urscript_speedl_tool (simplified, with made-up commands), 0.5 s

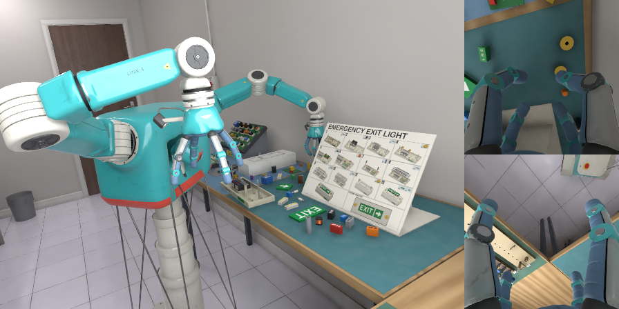R -67 175 588, 1 100 1, 85 -1 52, 126, tips 0 -73 123, 72 0 123, 0 72 123, -72 0 123. L 343 375 1336, -1 100 1, 50 0 87, 51, tips 0 32 123, 32 0 123, 0 -32 123, -32 0 123. Base. Camera 486, -3 25 97, 99 11 0

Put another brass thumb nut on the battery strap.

right: speedl(in_tool([0.000, 0.000, 0.000, 0.00, 0.00, 0.00]), a=5)
right: rq_move(0)
right: set_thumb([0.000, 0.000, 0.000])
right: set_index([0.000, 0.000, 0.000])
right: set_middle([0.000, 0.000, 0.000])
right: set_ring([0.000, 0.000, 0.000])
left: speedl(in_tool([-0.053, 0.029, 0.121, 0.00, 0.00, 0.00]), a=5)
left: rq_move(192)
left: set_thumb([0.000, -0.020, -0.005])
left: set_index([-0.027, 0.000, -0.007])
left: set_middle([0.000, 0.028, -0.007])
left: set_ring([0.025, 0.000, -0.007])
set_base([0.001, 0.000, 0.000])
